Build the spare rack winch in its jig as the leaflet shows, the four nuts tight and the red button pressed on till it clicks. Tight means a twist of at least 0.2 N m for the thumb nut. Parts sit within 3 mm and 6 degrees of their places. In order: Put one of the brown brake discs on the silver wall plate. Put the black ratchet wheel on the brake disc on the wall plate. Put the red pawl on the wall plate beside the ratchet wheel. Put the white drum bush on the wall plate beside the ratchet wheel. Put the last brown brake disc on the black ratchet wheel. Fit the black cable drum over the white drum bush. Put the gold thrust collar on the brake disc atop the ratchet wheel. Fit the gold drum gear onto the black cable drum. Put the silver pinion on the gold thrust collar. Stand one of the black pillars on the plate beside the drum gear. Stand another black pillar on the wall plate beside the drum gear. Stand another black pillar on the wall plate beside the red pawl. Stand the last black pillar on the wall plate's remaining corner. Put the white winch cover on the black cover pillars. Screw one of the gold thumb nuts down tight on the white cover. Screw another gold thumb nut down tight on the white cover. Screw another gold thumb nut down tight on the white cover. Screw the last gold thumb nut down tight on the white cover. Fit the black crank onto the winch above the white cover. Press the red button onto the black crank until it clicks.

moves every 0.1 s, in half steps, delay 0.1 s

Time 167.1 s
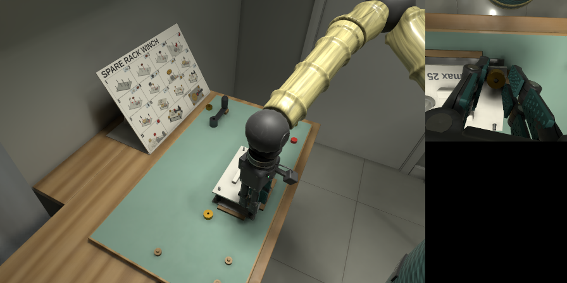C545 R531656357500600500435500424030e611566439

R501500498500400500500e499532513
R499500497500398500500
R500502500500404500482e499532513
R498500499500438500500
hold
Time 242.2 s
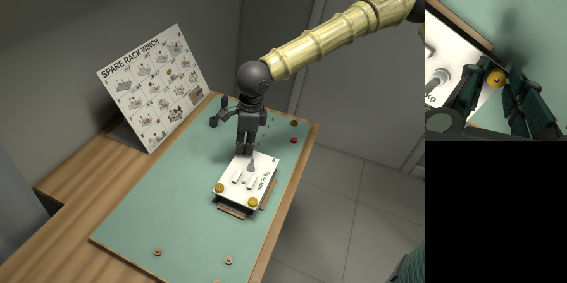C545 R528655405500600501507499600030e635561444

R499500497500398500500
R498500499500400500500e503532514
R500500500500400500500
R500502500500400500500e504526510
R500500500500400500500
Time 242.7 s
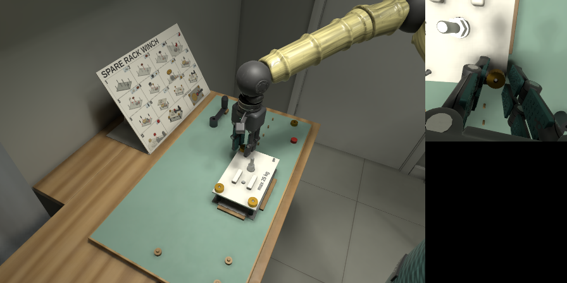C545 R528656405500600500416500554030e636569448

R500500500500398500500e504526510
R499500497500400500500
R500500500500400500500e502524510
R500500500500400500500
R500500500499400502500e503524508
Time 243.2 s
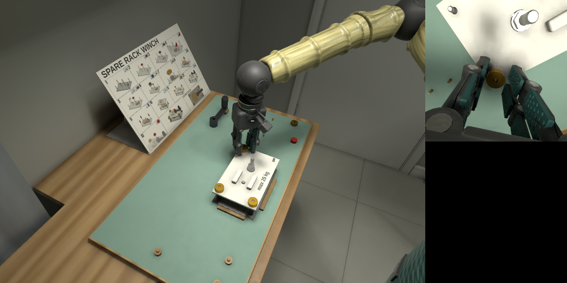C545 R528655405500600500408500461030e637576451

R499500497500400500500
R501500498500400500500e500522506
R498498499500400500500
R500502500500410500482e500524506
R500500500500446500500
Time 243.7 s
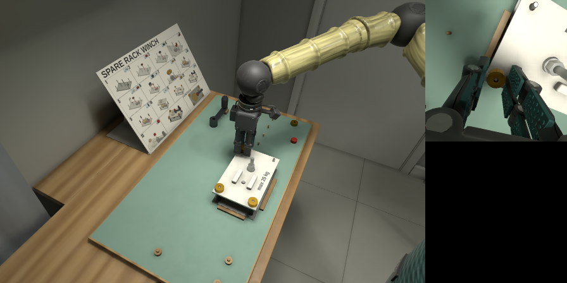C545 R528655405500600500479500402030e637581452

hold
hold
R498498499500510500500
R498498499500548500500
R498498499500584500500e502484496
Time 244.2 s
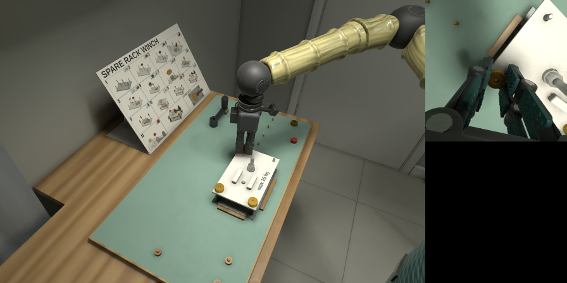C545 R528656405500600500486500401021e637583453

R498498499500598500500
R498498499500602500500e500480494
R499498497500602500500
R499498497500600500500e499478493
R499498497500600500500e499478493
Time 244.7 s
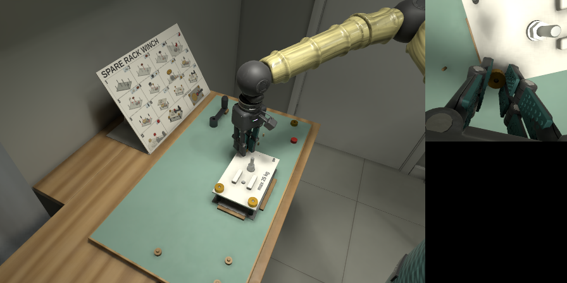C545 R528656405499600500412499453021e637577451

R498498499500602500500e497478492
R498498499500600500500e495478491
R498498499500602500500e496474490
R498498499501602498500e494474489
R498498499501602498500
